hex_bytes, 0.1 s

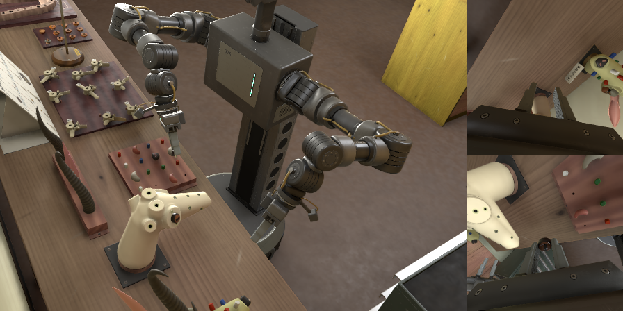R -50 958 1017, 29 86 -41, -23 48 85, 25. L 196 958 718, -43 86 -28, -36 -45 -82, 34. Base. Camera 1162, 9 68 72, 99 -13 0

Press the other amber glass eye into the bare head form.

8897357FE8CB810799FF5800800800800800800B07800800800
